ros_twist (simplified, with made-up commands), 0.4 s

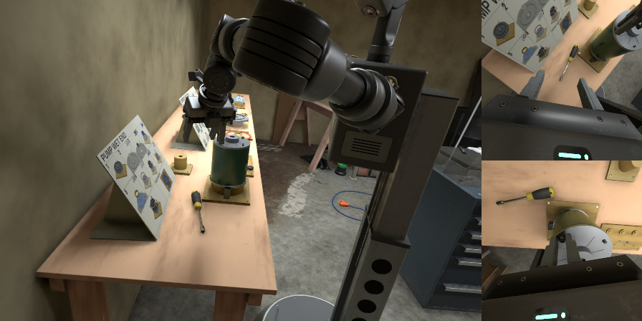R 506 17 220, 0 0 -100, 56 -83 0, 16. L 476 284 318, 35 -35 -87, -71 -71 0, 65. Base. Camera 179 981 575, 23 -89 -39, -95 -29 10

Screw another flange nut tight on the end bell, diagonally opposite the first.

right_twist: {linear: {x: 0.001, y: -0.001, z: 0.000}, angular: {x: 0.01, y: 0.00, z: 2.10}}
right_gripper: {position: 0.016}
left_twist: {linear: {x: 0.000, y: 0.000, z: 0.000}, angular: {x: 0.00, y: 0.00, z: 0.00}}
left_gripper: {position: 0.065}
cmd_vel: {linear: {x: 0.000, y: 0.000}, angular: {z: 0.000}}
